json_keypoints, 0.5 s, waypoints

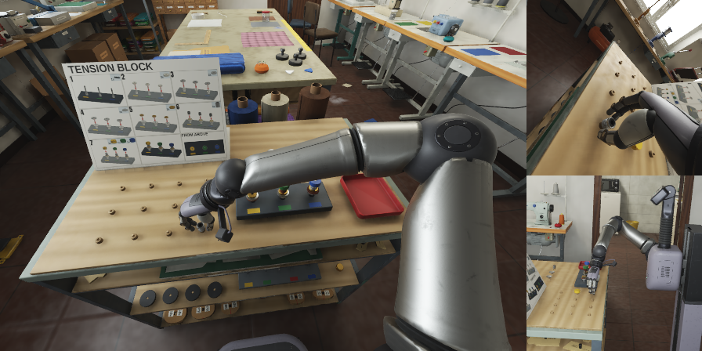R 391 109 31, 1 2 -100, 27 96 2, 27, tips 12 20 105, 20 59 106, 5 59 105, -8 34 52. Base. Head -7 47. Camera 130 -10 472, 68 -8 -73, -12 -99 0
{"arm": {"points": [390.6, 107.3, 151.1, 385.1, 86.8, 30.7, 397.7, 131.7, 31.5], "thumb": [12.3, 19.8, 104.6], "index": [19.7, 58.7, 105.6], "middle": [4.9, 59.3, 105.5], "ring": [-8.2, 33.8, 51.8]}, "base": [0.0, 0.0, 0.000], "head": [-0.119, 0.819]}

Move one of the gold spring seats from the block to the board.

{"arm": {"points": [390.5, 107.3, 172.1, 383.6, 81.9, 51.7, 398.9, 136.5, 52.6], "thumb": [12.5, 14.7, 104.6], "index": [19.7, 63.9, 105.6], "middle": [4.9, 64.4, 105.5], "ring": [-8.2, 33.6, 54.8]}, "base": [0.1, 0.0, 0.000]}
